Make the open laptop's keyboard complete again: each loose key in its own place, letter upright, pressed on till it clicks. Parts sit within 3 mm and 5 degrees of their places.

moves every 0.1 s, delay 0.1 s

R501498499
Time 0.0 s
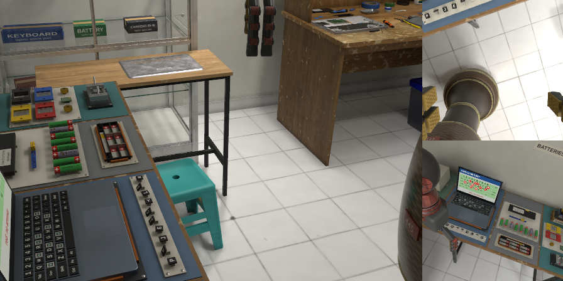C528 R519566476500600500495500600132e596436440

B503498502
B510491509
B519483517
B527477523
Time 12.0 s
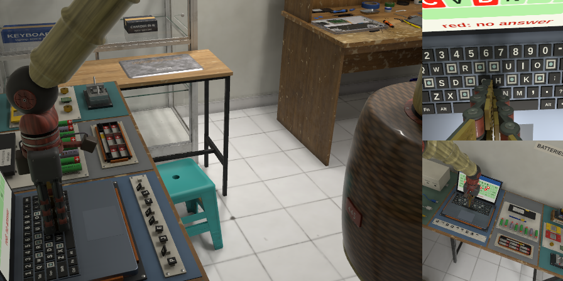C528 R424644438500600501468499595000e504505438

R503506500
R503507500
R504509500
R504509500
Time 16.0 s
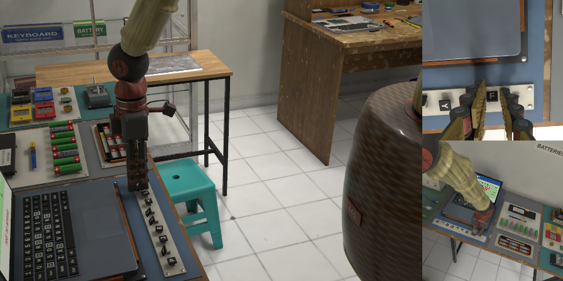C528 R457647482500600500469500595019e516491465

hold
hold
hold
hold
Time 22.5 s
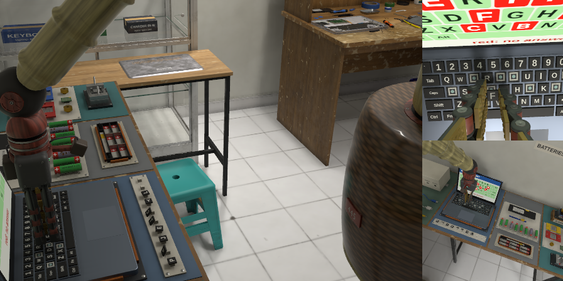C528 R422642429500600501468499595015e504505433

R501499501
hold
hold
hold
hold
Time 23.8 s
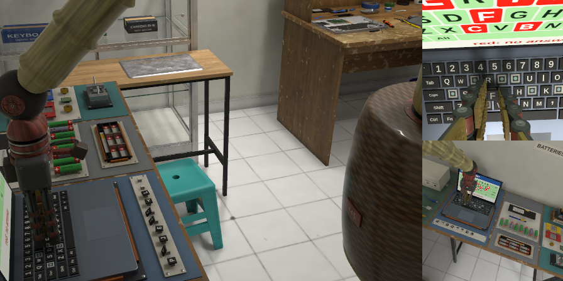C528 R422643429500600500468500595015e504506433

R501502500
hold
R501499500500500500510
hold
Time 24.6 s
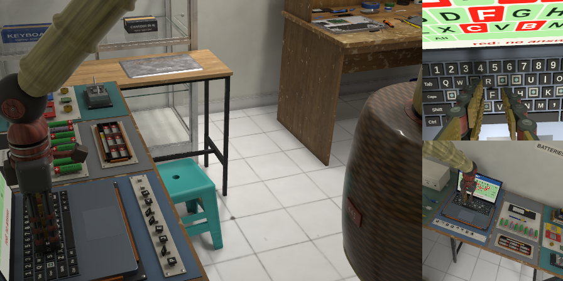C528 R422644429500600500468500595025e503507433

hold
hold
hold
hold
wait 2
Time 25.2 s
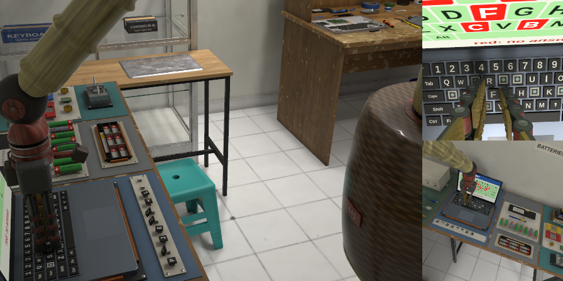C528 R422644429500600500467500595017e503507433

hold
R501497501
R501495501500500501483
hold
hold
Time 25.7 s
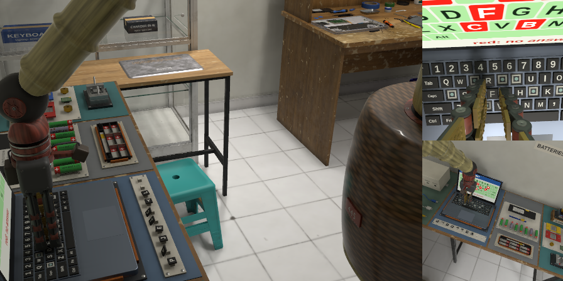C528 R422644429499600500468500595017e504506433

R500498500
R500498500
hold
hold
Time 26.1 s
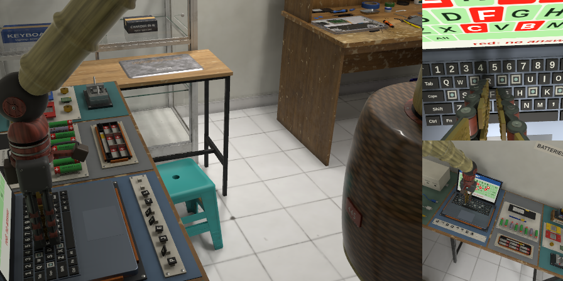C528 R422643429499600500468499595001e504506433

hold
hold
hold
R501499500
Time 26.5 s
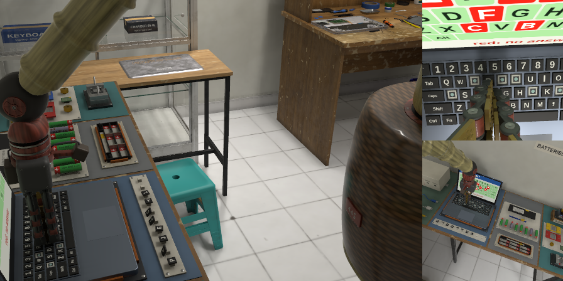C528 R422643429499600500468499595000e504506433

R501500500
R501502501
R502504501
R503506501
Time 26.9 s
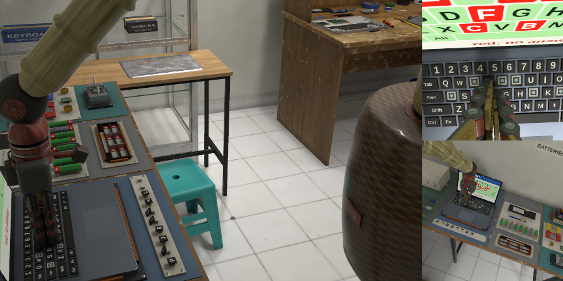C528 R422645429499600500468499595000e503507434

R504507500
R505509500
R505510500
hold
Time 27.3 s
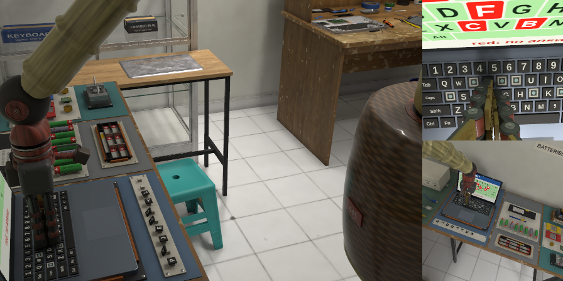C528 R422645429498600500468499595000e503507434

hold
R503501500500500498514
R503494501
R507488507
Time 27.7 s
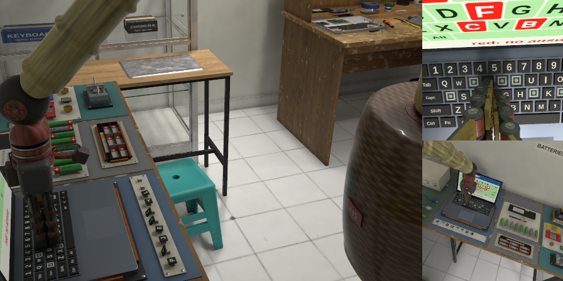C528 R422645429500600500468500595000e503507434

R515483515500502501500
R529483531500512501500
R541487546500525500500
R549492556500540499500
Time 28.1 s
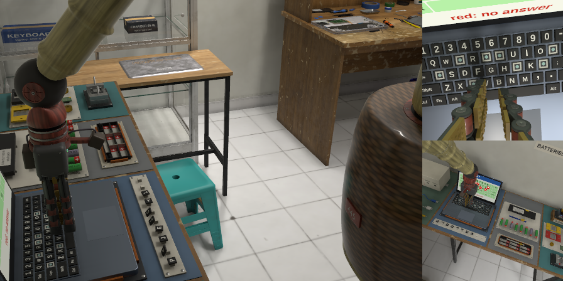C528 R433639441499600500485500599020e509495441

R553497560500551499500
R552501558500555499500
R547504553500553500500
R538507542500546500500
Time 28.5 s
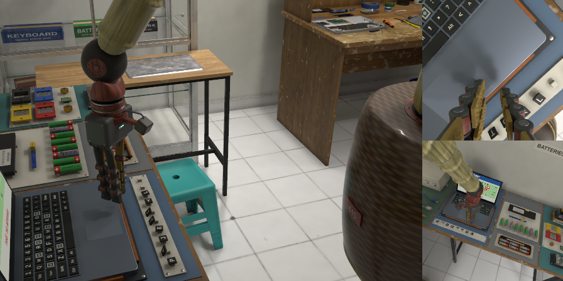C528 R454639466499600500558501582020e517486455

R529510531500538499500
R516509517501529499500
R508507507501520499500
R503502501501510500500
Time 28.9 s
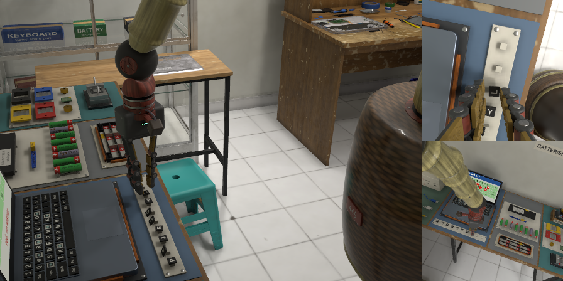C528 R462643475499600500586501550020e519486461

hold
R501498499500500500500
hold
hold
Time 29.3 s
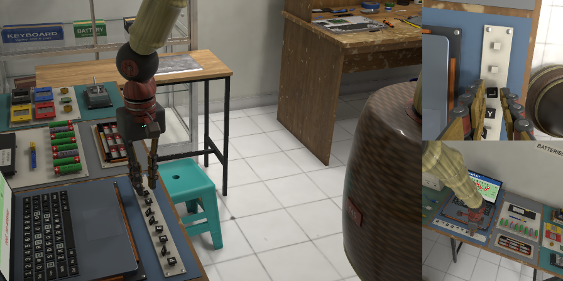C528 R462644475499600500589501545020e518487461

hold
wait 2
R501498498
hold
hold
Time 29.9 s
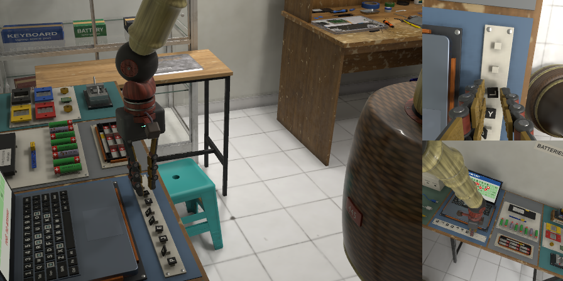C528 R462644475499600500589500546020e518487461

hold
R502501499
R502504499
R501506500500501500500
R501504500
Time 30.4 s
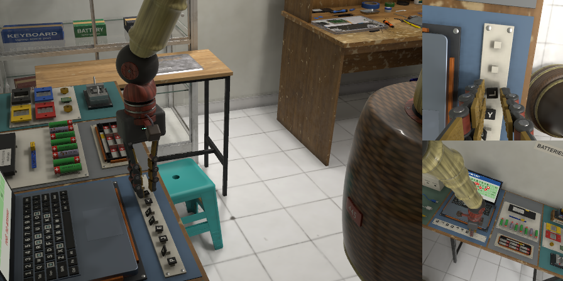C528 R462646475499600500589500545020e518488461

hold
R502499499
hold
R501499499500500500489
Re493501499
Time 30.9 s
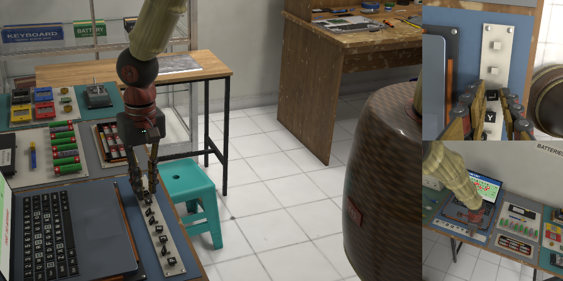C528 R462647475500600500589500545020e517489461

hold
hold
hold
hold
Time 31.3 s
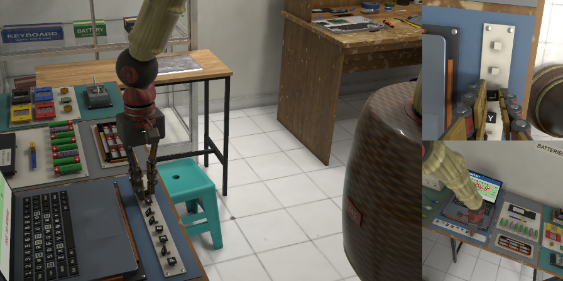C528 R462647475500600500589500545015e517489462

hold
R501498499500500500494
hold
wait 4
R496491497
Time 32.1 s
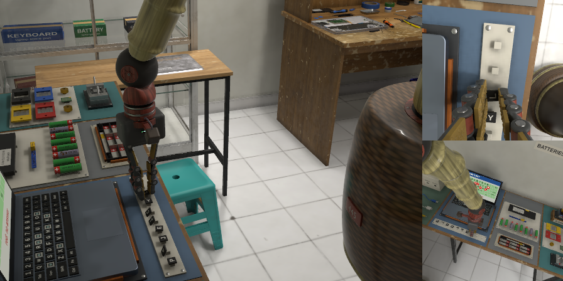C528 R462647475500600500589500545015e517489462

R487485493
R470482485501501500500
R455485477500502500500
R443488471500503500500
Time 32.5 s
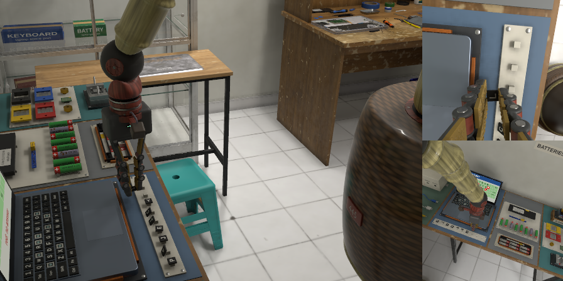C528 R450641469500600500590500543015e514489457

R438492469500505501500
R440495469500506501500
R446498472500506501500
R457502478500505502500
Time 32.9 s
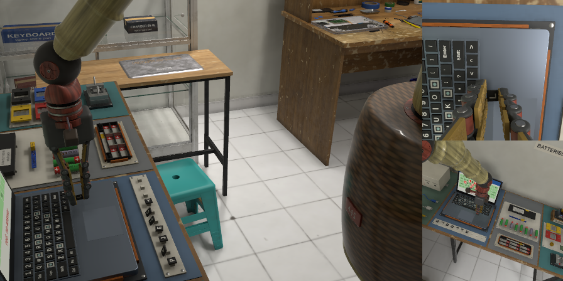C528 R424640456501600501593499536015e505503449

R468504484500504502500
R482505490
R493504495499501501500
R499502499
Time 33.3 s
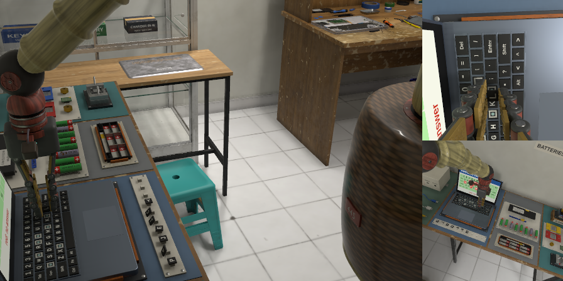C528 R414642451500600501595500533015e501512446

hold
hold
hold
hold
hold
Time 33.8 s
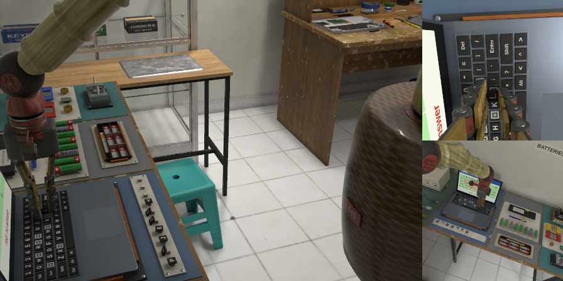C528 R414642451500600500595500532015e501512446

R503500500
R503502501
R503502501
R502501500
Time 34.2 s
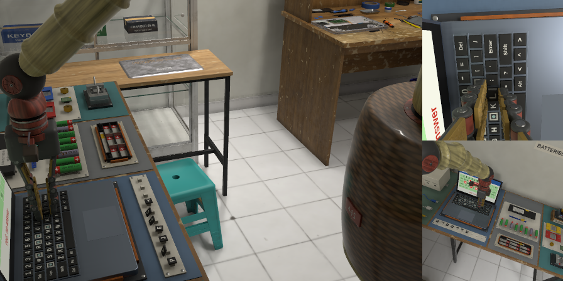C528 R415644452500600500595500532015e501512446

hold
R501499499501500500510
hold
hold
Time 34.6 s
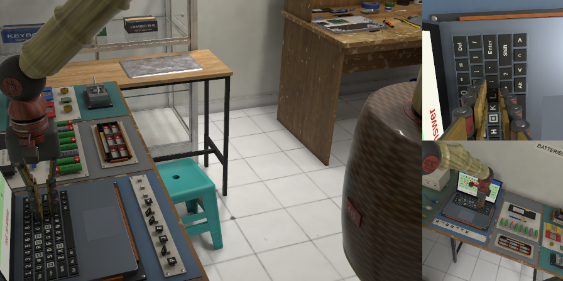C528 R415644452500600501595500532015e501513446

hold
hold
hold
R502498500500500500494
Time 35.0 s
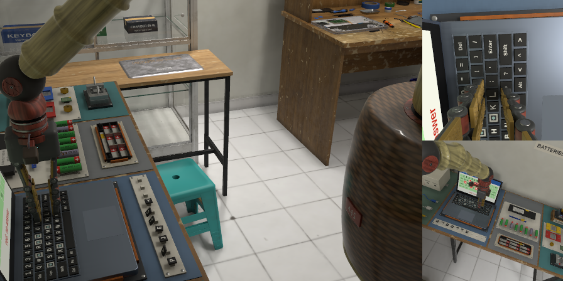C528 R415644452500600501595500532025e501513446

hold
R501499499
hold
hold
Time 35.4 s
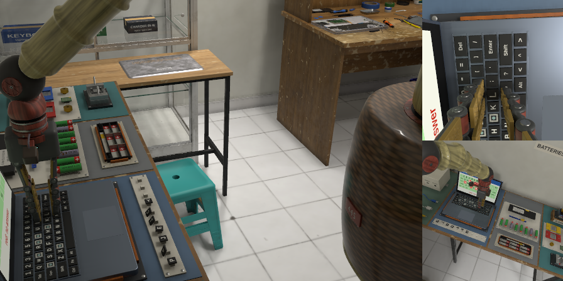C528 R414644452500600501595500532016e501513446

R502498500
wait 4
R501496500
R501495500500500501484
hold
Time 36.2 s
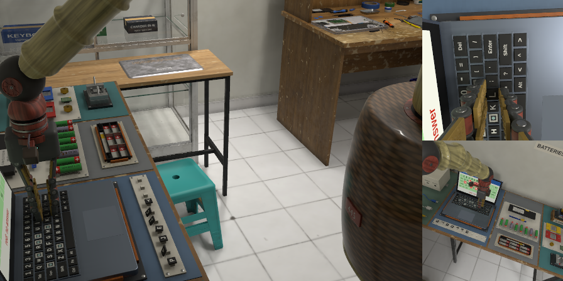C528 R414644452500600501595500532016e501512446

hold
hold
hold
hold
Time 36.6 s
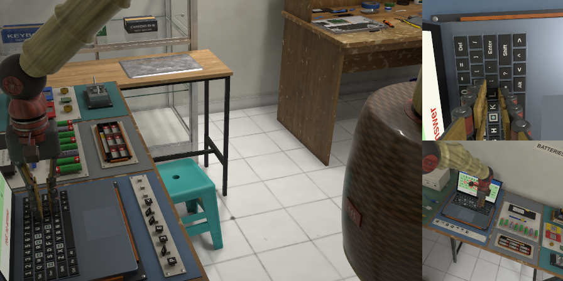C528 R415643452499600501595501532010e501512446

hold
hold
hold
hold
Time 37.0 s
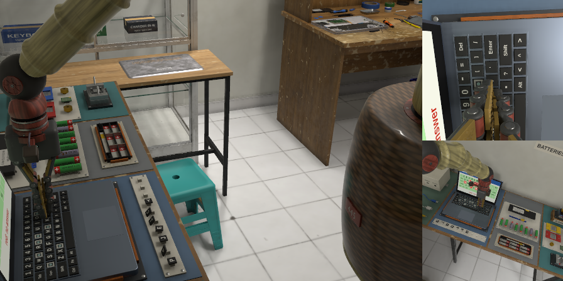C528 R415643452499600501595501532000e501512446

hold
R502500500
R502502500
R503504500
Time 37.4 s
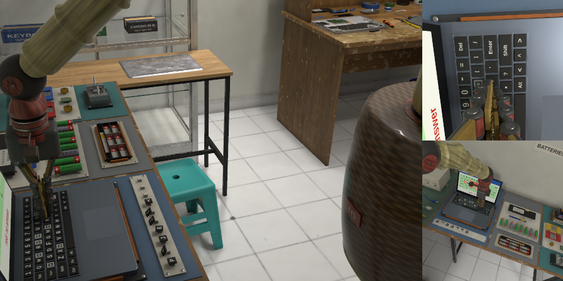C528 R415644452499600501595501532000e501513446

R503505499
R504506499
R505508499
R505509499500500499500
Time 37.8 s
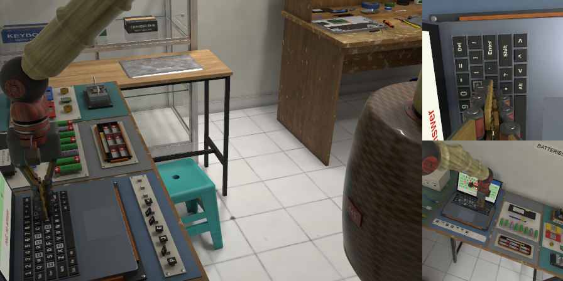C528 R415645452498600500595502532000e501513446

hold
hold
R503501499501500499520
R503493499
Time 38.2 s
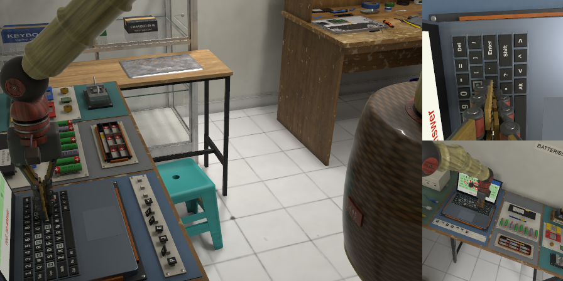C528 R415645452499600500595501532000e501514446

R508488501
R518483504
R536483510
R552486515
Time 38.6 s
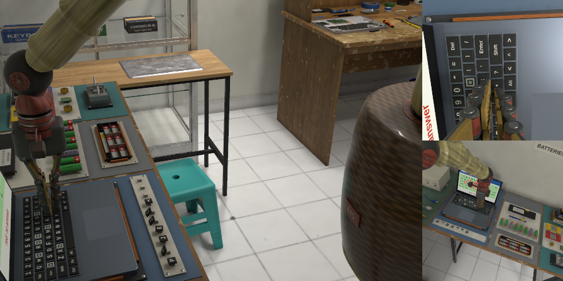C528 R422640454499600501595501532012e505503447

R563492518
R567496520
R565501519
R559504517
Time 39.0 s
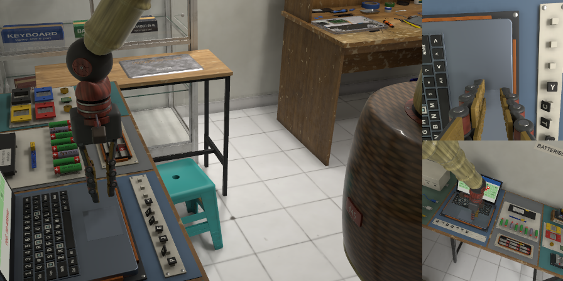C528 R449639462498600500595502532020e515487453

R548508513
R536510510
R520509505
R509506502
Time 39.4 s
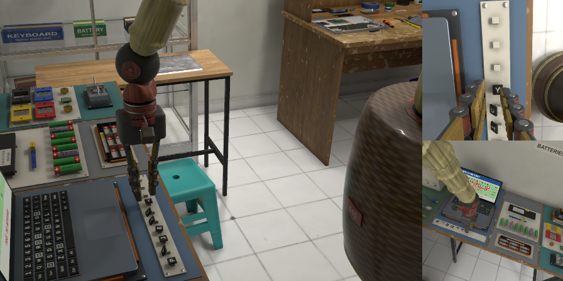C528 R465643467499600500595501532020e519484456

R503502500
hold
R501498499
hold
hold
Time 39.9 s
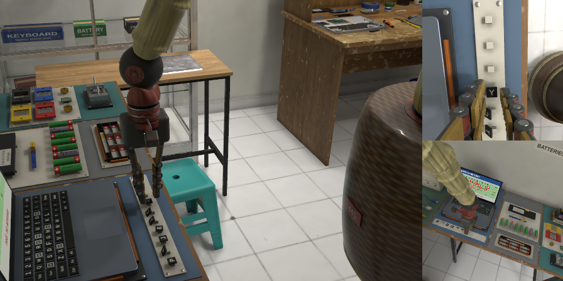C528 R465644467499600501595500532020e519485456

R500502500
R500505499
R501506499500501500500
R501504499
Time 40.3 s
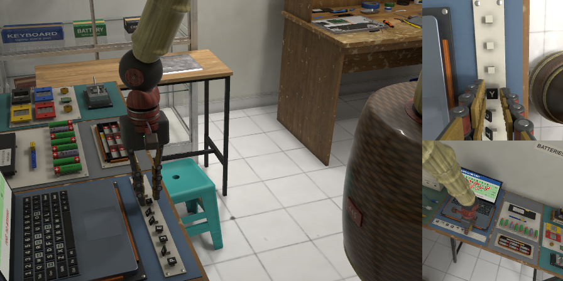C528 R465646467499600501595500532020e518486457

hold
R501499500
R501498500500500500489
hold
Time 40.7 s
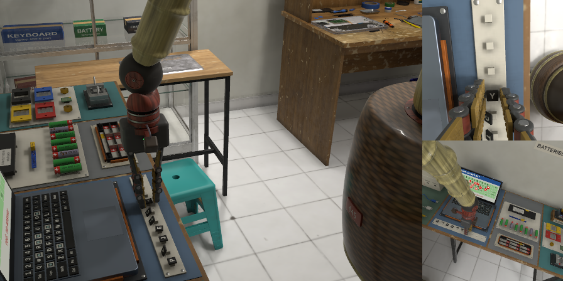C528 R465647467500600500595500532020e518487457

hold
hold
hold
hold
